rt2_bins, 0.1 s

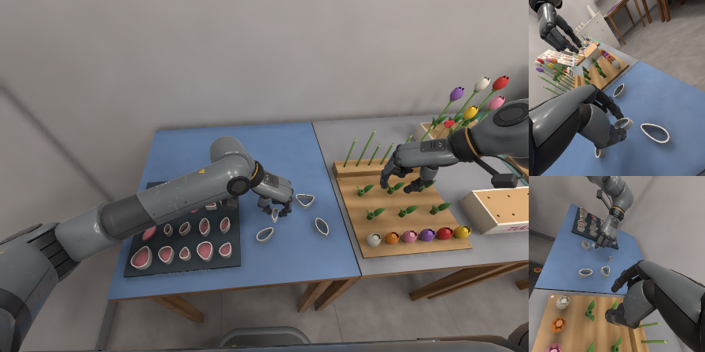R 436 -322 174, -2 1 -100, 45 89 0, 19, tips 16 22 124, 26 71 125, 6 44 75, -13 40 67. L 436 -42 65, 0 0 -100, 2 100 0, 5, tips 16 -30 123, 25 -61 124, 6 -44 66, -13 -41 59. Base. Head -2 52. Camera 125 -2 617, 61 -2 -79, -3 -100 0

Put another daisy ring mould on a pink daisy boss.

0 128 128 128 128 128 128 204 128 128 128 128 128 128 128 128 128 128 128 128 130 135 129 128 128 142 255 128 128 128 128 128 128 128 128 128 128 128 128 128 128 128 128 128
